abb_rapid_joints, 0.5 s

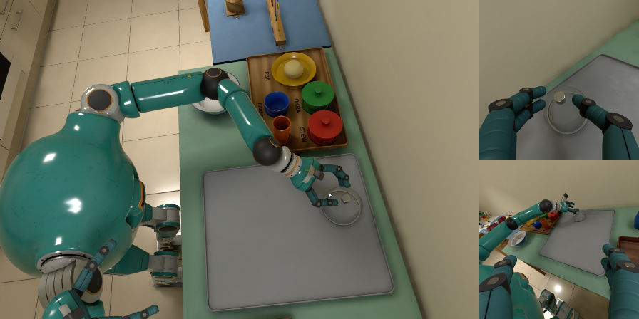R joints 41 81 84 144 -46 97 -31, 244 -250 1125, 65 58 -50, 49 -82 -30, 126, tips 0 -75 146, 12 74 147, -12 74 147. L joints 105 40 -62 89 -142 61 -54, 717 -38 922, 77 -33 -55, -54 -79 -29, 39, tips 0 29 145, 12 -27 146, -12 -28 146. Torso joints 354. Base. Camera 516 -348 1761, -6 46 -88, 99 -6 -10
T_ROB_R: MoveAbsJ [41.1,80.6,84.4,143.6,-45.9,97.5,-30.7], vmax, fine, tool0;
T_ROB_R: g_MoveTo 126.1;
T_ROB_R: Set_thumb [0.0,-74.9,145.6];
T_ROB_R: Set_index [11.5,73.6,146.7];
T_ROB_R: Set_middle [-11.5,73.6,146.7];
T_ROB_L: MoveAbsJ [105.1,40.2,-61.9,88.7,-142.4,60.6,-54.5], vmax, fine, tool0;
T_ROB_L: g_MoveTo 39.3;
T_ROB_L: Set_thumb [0.0,28.6,145.1];
T_ROB_L: Set_index [11.5,-27.5,146.2];
T_ROB_L: Set_middle [-11.5,-28.1,146.3];
Set_torso [354.1];
Set_base [0.0,0.0,0.0];

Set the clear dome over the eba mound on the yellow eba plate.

T_ROB_L: MoveAbsJ [103.8,36.6,-62.9,81.2,-143.8,55.4,-55.8], vmax, fine, tool0;
T_ROB_L: g_MoveTo 16.9;
T_ROB_L: Set_thumb [0.0,17.6,145.1];
T_ROB_L: Set_index [11.5,-16.5,146.2];
T_ROB_L: Set_middle [-11.5,-17.1,146.3];
Set_base [-0.1,0.1,0.0];
